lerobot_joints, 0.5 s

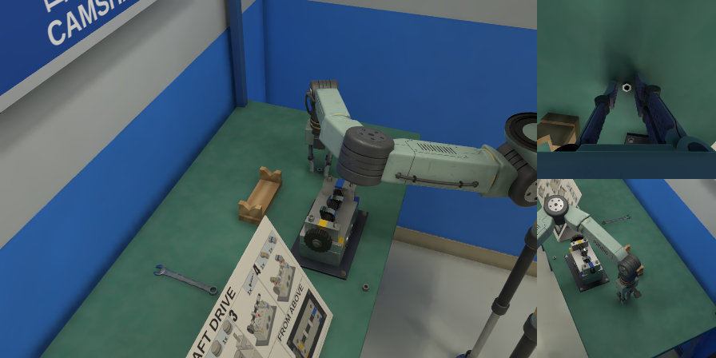R joints -35 105 101 104 77 76 13, 705 -138 22, 0 0 -100, -98 -18 0, 28. Torso joints 619. Base. Camera 418 909 945, 29 -68 -67, -93 -37 -3
{"j1.pos": -34.6, "j2.pos": 105.3, "j3.pos": 100.7, "j4.pos": 104.0, "j5.pos": 77.4, "j6.pos": 76.4, "j7.pos": 13.2, "grip.pos": 23, "t1.pos": 618.8, "forward.pos": 0.0, "left.pos": 0.0, "turn_left.pos": 0.0}

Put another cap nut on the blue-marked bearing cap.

{"j1.pos": -34.5, "j2.pos": 105.2, "j3.pos": 100.8, "j4.pos": 103.9, "j5.pos": 77.5, "j6.pos": 76.4, "j7.pos": 13.2, "grip.pos": 0, "t1.pos": 618.8, "forward.pos": 0.2, "left.pos": 0.0, "turn_left.pos": 0.0}
